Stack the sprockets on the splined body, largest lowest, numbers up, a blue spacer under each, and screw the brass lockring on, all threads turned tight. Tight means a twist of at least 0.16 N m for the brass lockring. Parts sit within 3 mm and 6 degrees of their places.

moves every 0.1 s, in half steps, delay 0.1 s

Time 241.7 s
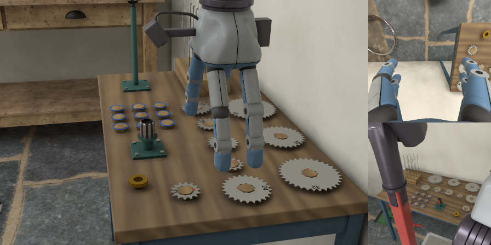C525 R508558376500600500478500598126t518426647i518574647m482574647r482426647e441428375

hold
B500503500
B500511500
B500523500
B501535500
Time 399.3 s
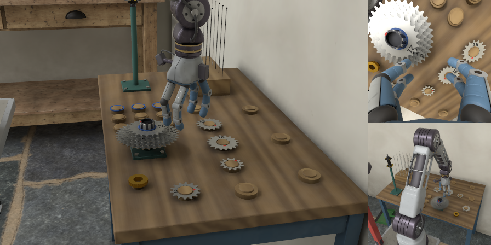C525 R502606493499600501554500584075t518455647i518545647m482545647r482455647e440475478

R587540515500422498500
R561532508501432496500
R537526506500446498500
R518512503500468498500
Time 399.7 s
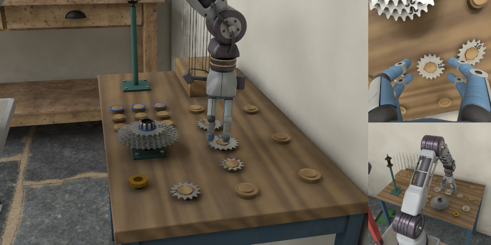C525 R521616496499600500498500600075t518454647i518546647m482546647r482454647e454489481

hold
hold
hold
hold
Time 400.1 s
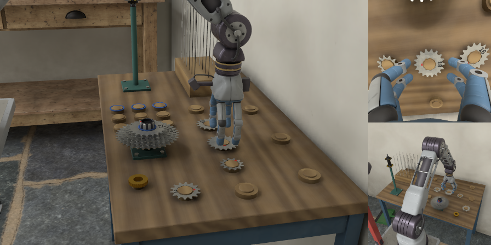C525 R522617496500600500489500599075t518454647i518546647m482546647r482454647e454490481

R500512500
R500522500
R500526500
R498522500
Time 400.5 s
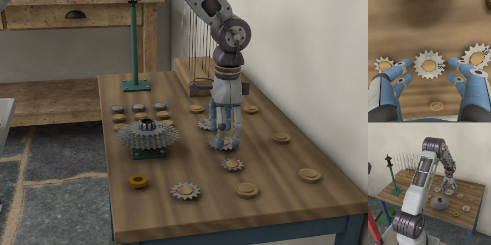C525 R522620496500600500489500599075t518454647i518546647m482546647r482454647e456492482

R500514498
hold
R500500500
hold
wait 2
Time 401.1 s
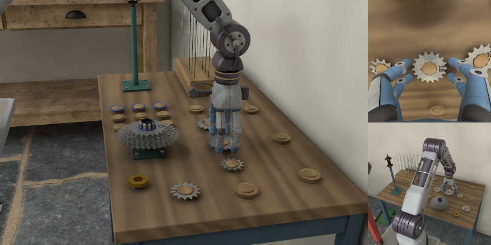C525 R522622496500600500489500599075t518455647i518546647m482546647r482455647e457493482

Rt500503500i500497500m500497500r500503500
Rt500504500i500495500m500495500r500505500
hold
Rt500504500i500495500m500495500r500505500
Rt500504500i500495500m500495500r500505500
Rt500505500i500495500m500495500r500505500
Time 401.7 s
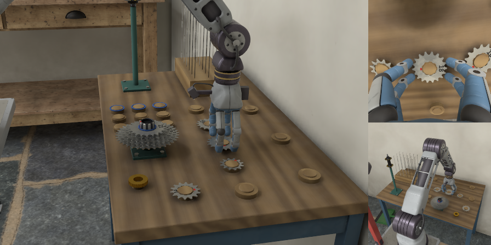C525 R522622496500600500489500599064t518460647i518540647m482540647r482460647e457493482

Rt500505500i500495500m500495500r500505500
Rt500502499i500497499m500497499r500503499
Rt500505499i500492499m500492499r500508499
Rt500507499i500490499m500490499r500510499
Rt500508499i500489499m500489499r500511499
hold
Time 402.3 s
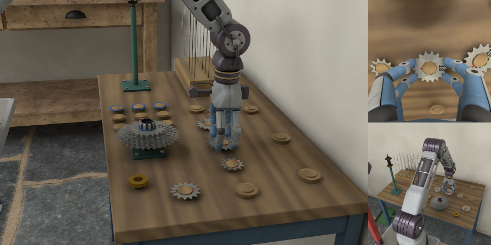C525 R522621496500600500489500599053t518466646i518535646m482534646r482465646e456492482

hold
R500490500
R498476500500504500500
R484464497500520500500
R465460494500538502500
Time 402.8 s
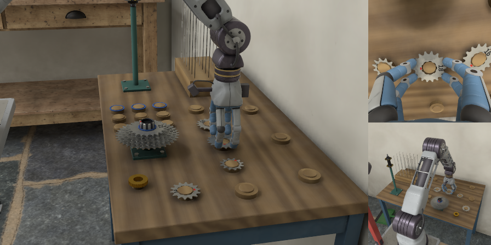C525 R522618496500600500491500600052t518466646i518534647m482534647r482464647e454490481

R437456489501558504500
R413456485501572506500
R398456481501580506500
R390454479501580506500
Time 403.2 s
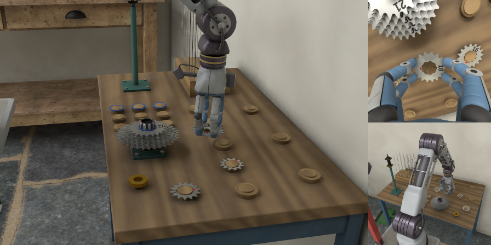C525 R508610494497600501534500594052t518466646i518534647m482534647r482464647e443478479

R388454479503580505500
R392456482503580505500
R403470484503582505500
R419486486503580505500
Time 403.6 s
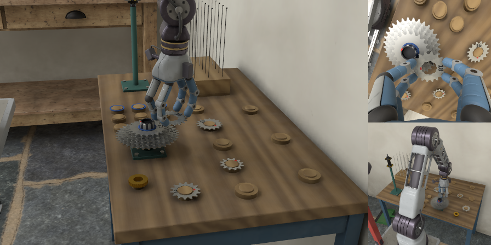C525 R485601490497600505579499561052t518466646i518534647m482534647r482464647e426465474

R451508492503568505500
R478520496503552505500
R498520500502530502500
R500508498
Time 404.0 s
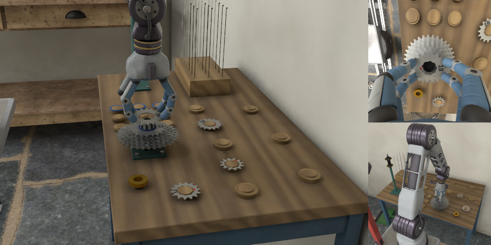C525 R476602488497600509597501524052t518466646i518534647m482534647r482464647e423464473

hold
hold
hold
R500502500
R500504498
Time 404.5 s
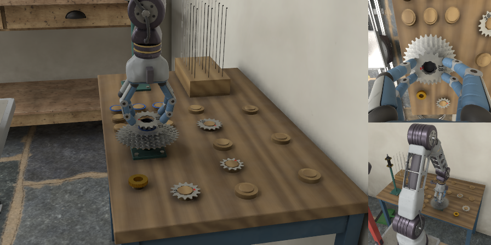C525 R476603488498600509598501519052t518466646i518534647m482534647r482464647e424464473

R502506500
hold
R500502502
R498500502
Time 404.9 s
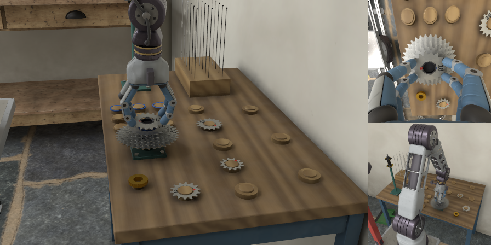C525 R477604488497600509598501519052t518466646i518534647m482534647r482464647e425464473

R499500504496500499500
R501500504492500499500
R501500504490500498500
R500502502492500499500
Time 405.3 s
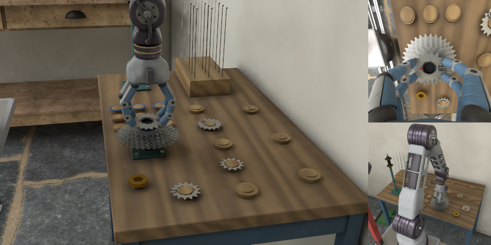C525 R477604488498600505598501519052t518466646i518534647m482534647r482464647e424464475

R500502502494500499500
hold
hold
hold
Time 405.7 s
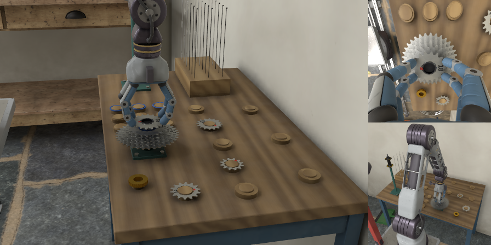C525 R477605489498600502598501519052t518466646i518534647m482534647r482464647e425465475

hold
R500510500498500500500
R500520500
R500518500498500500500
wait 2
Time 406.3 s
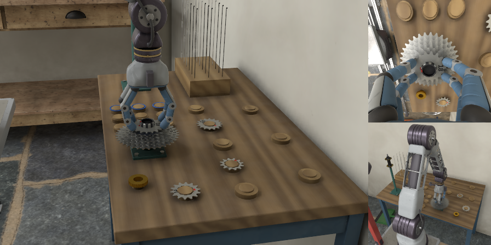C525 R477607489499600501598501519052t518466646i518534647m482534647r482464647e427466476

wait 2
Rt500503500i500493499m500493499r500509499
Rt500496500i500501500m500502500r500501500
Rt500488500i500511500m500511500r500491500
Rt500486500i500514500m500515500r500488500
Ri500512500r500488500
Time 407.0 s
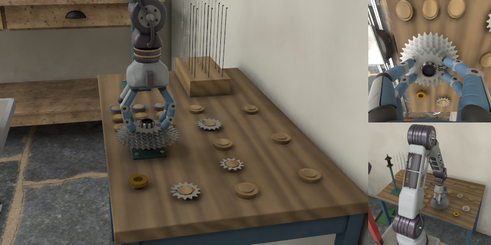C525 R477607488499600501598501519070t518456647i518542647m482542647r482458647e427466476

hold
hold
Rr500499500
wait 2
R498488510t500504500i500497500m500497500r500503500
R496480526t500508500i500493500m500493500r500506500
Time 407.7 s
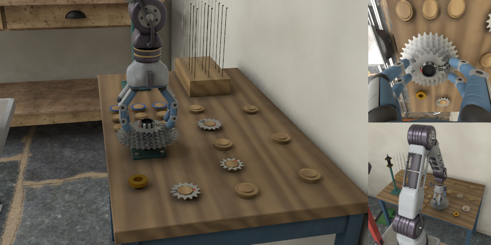C525 R477607489499600501598501519079t518452647i518548647m482548647r482451647e426466476

R489486555t500510500i500490500m500490500r500509500
R484504582t500510500i500489500m500489500r500511500
R480518606t500510500i500488500m500488500r500511500
R480526618500500498500t500504500i500495500m500494500r500511500
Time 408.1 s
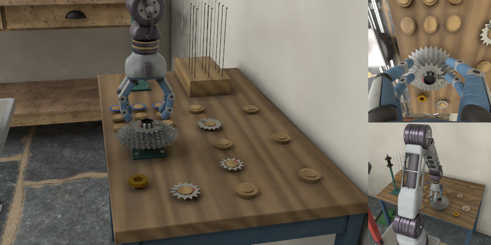C525 R475605499499600500598501519060t518462647i518539647m482539647r482460647e424465481

R477528624t500505500i500495500m500495500r500505500
R475526624t500501500i500498500m500498500
R477526622t500508499i500489498m500489498r500509498
R478526618t500501500i500499500m500499500r500502500
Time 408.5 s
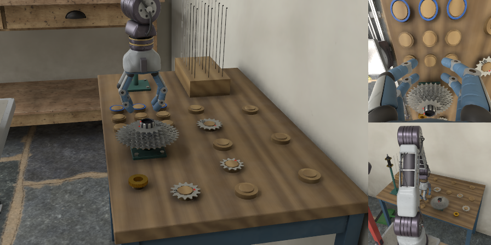C525 R470611523500600500598500519047t518469647i518532647m482532647r482468647e425470496

R480526604t500504499i500495499m500495499r500506499
R483522588500500500500t500498501i500503501m500503501r500497501
R490520561r500498500
R494518537
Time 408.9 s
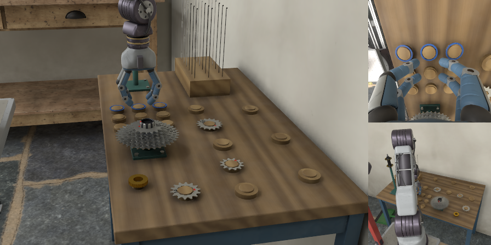C525 R466616547500600499598500519040t518472647i518528646m482528646r482473647e425477511

R497512516t500499500m500501500
hold
hold
hold
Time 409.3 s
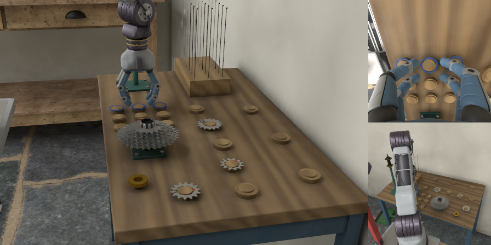C525 R465618550500600500598500519043t518470647i518529647m482529647r482471647e426478513

hold
R500510500
R498520500
R498526500
R498522500
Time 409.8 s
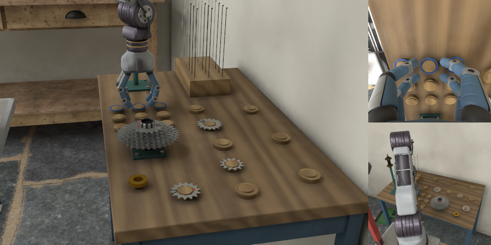C525 R465620550500600500598500519043t518470647i518529647m482529647r482471647e427479514

R500514500
hold
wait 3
Rt500504500i500496500m500497500r500503500
Rt500508500i500493500m500493500r500507500
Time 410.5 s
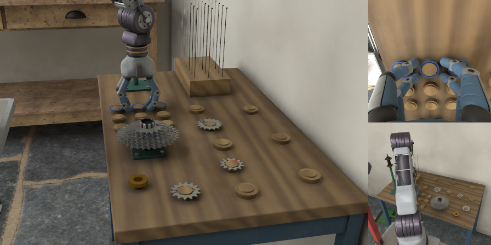C525 R465623550500600500598500519043t518470647i518529647m482529647r482471647e428481515

Rt500510500i500490500m500490500r500510500
Rt500506500i500494500m500495500r500505500
Rt500504500i500495500m500495500r500505500
Rt500503499i500496499m500496499r500503499
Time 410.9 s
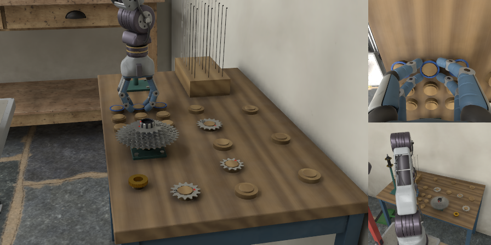C525 R465623550500600500598500519027t518479647i518522647m482522647r482478647e428481515

Rt500504498i500494498m500495498r500505498
hold
Ri500495498r500503499
hold
hold
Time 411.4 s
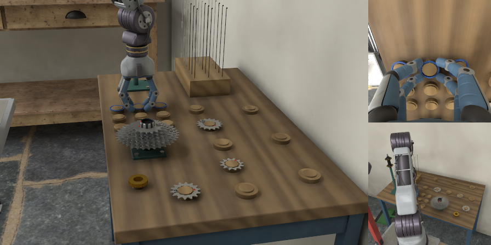C525 R465623550500600500598500519025t518479646i518521647m482521646r482479646e428481515

R500488500
R501474496
R505464481502500500500
R509462461
